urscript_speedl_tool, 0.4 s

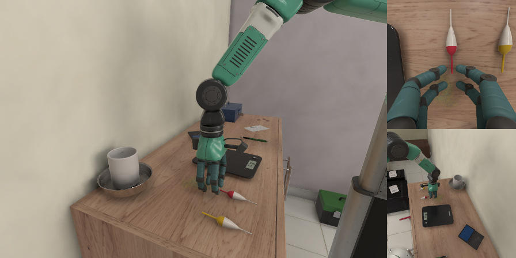R 55 312 448, 5 100 -2, -40 0 -92, 17, tips 18 -17 147, 18 16 147, -18 16 147, -18 -16 146. Camera 337, 0 31 95, 100 -1 0

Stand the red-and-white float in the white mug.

speedl(in_tool([-0.001, 0.000, 0.004, 0.00, 0.00, 0.00]), a=5)
rq_move(232)
set_thumb([0.000, 0.013, -0.001])
set_index([0.000, -0.013, 0.000])
set_middle([0.000, -0.013, 0.000])
set_ring([0.000, 0.010, -0.002])
